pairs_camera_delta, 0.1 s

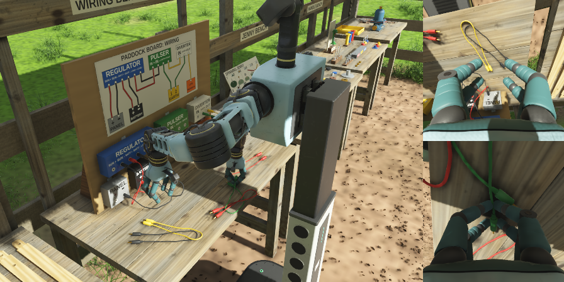R 110 182 1661, 2 87 50, -98 -8 18, 0, tips 19 -8 129, 19 7 129, -19 12 130, -19 -12 130. L -174 179 1224, -3 85 53, -70 36 -62, 35, tips 19 26 131, 19 -26 131, -19 -26 131, -19 26 131. Base. Camera 992, -2 -87 -49

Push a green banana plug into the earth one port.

R: position x=+0 y=-2 z=-1 rotation rx=-0.4 ry=+0.0 rz=+0.0 thumb thumb_x=+0 thumb_y=+14 thumb_z=-7 index index_x=+0 index_y=-23 index_z=-13 middle middle_x=+0 middle_y=-27 middle_z=-14 ring ring_x=+0 ring_y=+28 ring_z=-14 | L: position x=+0 y=+0 z=+0 grip=+1 thumb thumb_x=+0 thumb_y=+0 thumb_z=+0 index index_x=+0 index_y=+0 index_z=+0 middle middle_x=+0 middle_y=+0 middle_z=+0 ring ring_x=+0 ring_y=+0 ring_z=+0 | base forward=+0 left=+0 turn_left=+0.0
